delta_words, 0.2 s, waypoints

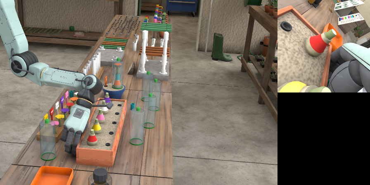R -217 790 1355, -21 98 0, -21 -5 -98, 29, tips 18 32 148, 31 80 150, 8 80 150, -14 49 80. Base. Camera 817, 2 37 93, 100 -5 0

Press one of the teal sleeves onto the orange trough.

R right 1 down 8 away 1 tipaway 0 close 9t501505500i500494500m500496500r500500500 B500500500
